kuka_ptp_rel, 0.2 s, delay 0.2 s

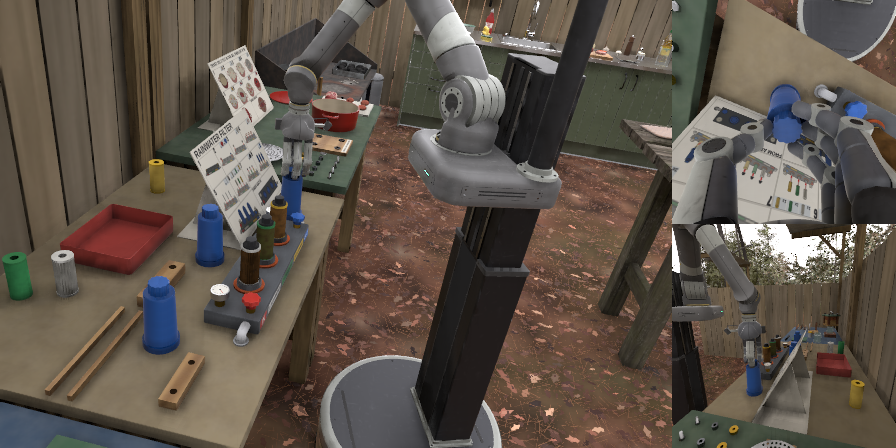R joints 67 44 29 113 -48 38 -115, 419 -339 162, 0 0 -100, -5 100 0, 37, tips 0 -27 176, 30 19 176, 0 33 179, -30 17 177. Torso joints 932. Base. Camera 595 1159 813, -19 -86 -48, -98 15 12

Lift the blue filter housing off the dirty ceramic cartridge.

PTP_REL {A1 1.38, A2 -3.66, A3 2.49, A4 0.73, A5 2.04, A6 3.41, A7 -2.39}
GRIP(48.8)
SET_thumb({thumb_x 0.0, thumb_y -6.7, thumb_z 0.0})
SET_index({index_x 0.0, index_y 8.1, index_z 0.5})
SET_middle({middle_x 0.0, middle_y 6.4, middle_z 0.1})
SET_ring({ring_x 0.0, ring_y 8.9, ring_z 0.5})
